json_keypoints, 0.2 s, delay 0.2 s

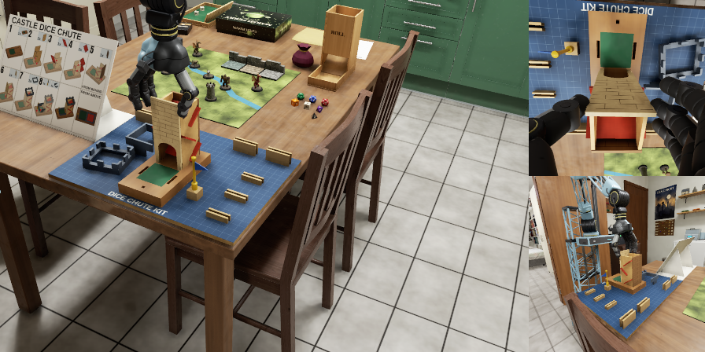R 626 -209 229, 2 5 -100, 10 99 5, 76, tips 0 -46 174, 30 61 178, 0 53 179, -30 61 178. Base. Camera -424 -832 855, 78 27 -57, 35 -93 5
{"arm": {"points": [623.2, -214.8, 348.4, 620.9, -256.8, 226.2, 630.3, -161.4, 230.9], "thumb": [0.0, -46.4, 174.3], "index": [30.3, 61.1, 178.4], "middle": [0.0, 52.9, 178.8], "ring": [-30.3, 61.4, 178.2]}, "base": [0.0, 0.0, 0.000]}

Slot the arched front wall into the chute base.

{"arm": {"points": [625.1, -214.8, 337.9, 622.1, -249.2, 216.0, 630.2, -168.5, 220.1], "thumb": [0.0, -30.6, 171.6], "index": [30.3, 61.5, 178.3], "middle": [0.0, 31.4, 176.6], "ring": [-30.3, 60.9, 178.2]}, "base": [-0.2, 0.0, 0.000]}
